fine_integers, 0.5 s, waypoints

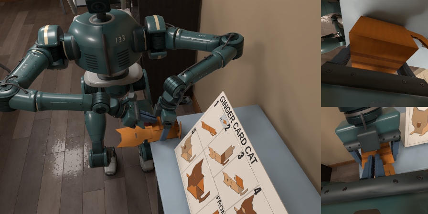R 378 144 76, 0 84 -54, 100 0 0, 5. L 381 172 21, 0 -25 -97, 100 0 0, 93. Base. Camera 1077 67 799, -72 11 -68, 17 99 -2
37816,14448,7554,-16218,-16127,-8776,474,38076,17164,2130,20848,20868,-2704,9308,0,0,0

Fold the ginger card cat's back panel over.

37798,14463,7499,-16217,-16131,-8771,737,38075,17224,1340,21045,21067,-2363,9308,-3,1,0
